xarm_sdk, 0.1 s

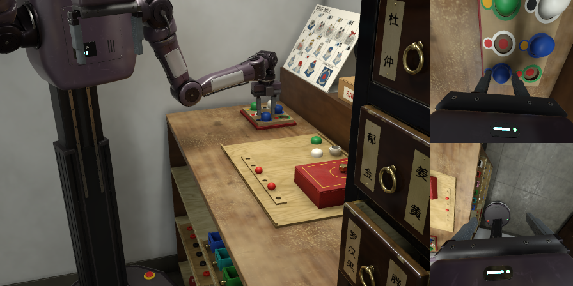R 523 -125 1341, 0 0 -100, 0 -100 0, 110. L 93 686 918, 0 0 -100, 41 91 0, 46. Base. Camera 1365 -494 1521, -74 54 -39, 60 80 -4
right.set_servo_cartesian([522.7, -125.2, 1341.3, 179.9, 0.1, 0.0])
right.set_gripper_position(850)
left.set_servo_cartesian([93.0, 686.4, 917.7, -179.8, 0.1, 155.5])
left.set_gripper_position(359)
base.move(0.0, 0.0, 0.0)

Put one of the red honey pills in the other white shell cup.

right.set_servo_cartesian([522.6, -125.3, 1341.3, 179.9, 0.1, 0.0])
left.set_servo_cartesian([91.9, 686.7, 934.2, -179.8, 0.1, 155.5])
left.set_gripper_position(281)
base.move(0.2, 0.0, 0.0)
